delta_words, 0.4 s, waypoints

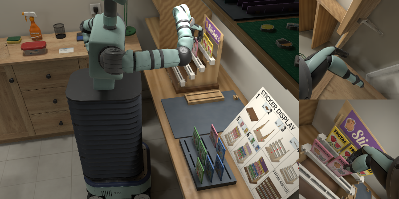R 251 744 1477, 3 100 1, 97 -3 25, 0, tips 13 33 105, 17 46 105, 4 46 105. L -187 1115 1721, 45 82 35, -65 57 -51, 81, tips 13 10 103, 18 -89 104, 3 -90 105. Base. Camera 1844, 0 62 79, 100 1 0

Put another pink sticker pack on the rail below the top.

R left 1 down 22 near 1 tipaway 0 close 1t499506498i500496499m500497499 L right 0 tipaway 0
